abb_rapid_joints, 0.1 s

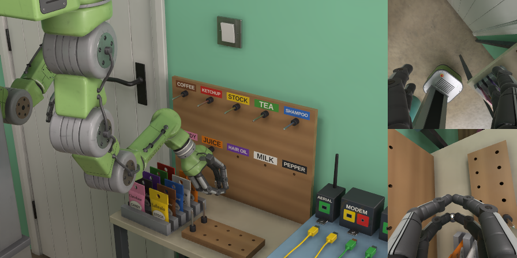R joints -12 -9 32 70 121 92 1, 547 -234 132, 37 -45 -81, -88 12 -46, 0, tips 18 -6 146, 18 7 146, -18 9 146, -18 -9 147. L joints 10 2 45 71 106 164 -136, 516 274 266, 0 0 -100, 63 -78 0, 126, tips 18 74 147, 18 -74 147, -18 -74 147, -18 74 147. Torso joints 796. Base. Camera -792 -1027 1011, 76 50 -41, 54 -84 -3
T_ROB_R: MoveAbsJ [-11.6,-8.8,32.0,70.0,120.7,91.9,0.7], vmax, fine, tool0;
T_ROB_R: g_MoveTo 0.0;
T_ROB_R: Set_thumb [18.4,-6.4,145.9];
T_ROB_R: Set_index [18.4,6.6,145.8];
T_ROB_R: Set_middle [-18.4,9.2,146.4];
T_ROB_R: Set_ring [-18.4,-9.0,146.6];
T_ROB_L: MoveAbsJ [10.1,2.2,44.9,71.1,105.7,164.2,-135.7], vmax, fine, tool0;
T_ROB_L: g_MoveTo 126.1;
T_ROB_L: Set_thumb [18.4,74.0,146.6];
T_ROB_L: Set_index [18.4,-74.1,146.5];
T_ROB_L: Set_middle [-18.4,-74.1,146.5];
T_ROB_L: Set_ring [-18.4,74.1,146.5];
Set_torso [796.3];
Set_base [0.0,0.0,0.0];

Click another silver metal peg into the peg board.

T_ROB_R: MoveAbsJ [-11.0,-10.0,29.2,74.8,125.3,84.4,18.4], vmax, fine, tool0;
T_ROB_R: Set_thumb [18.4,-4.3,145.0];
T_ROB_R: Set_index [18.4,3.2,144.3];
T_ROB_R: Set_middle [-18.4,3.9,144.3];
T_ROB_R: Set_ring [-18.4,-3.6,144.3];
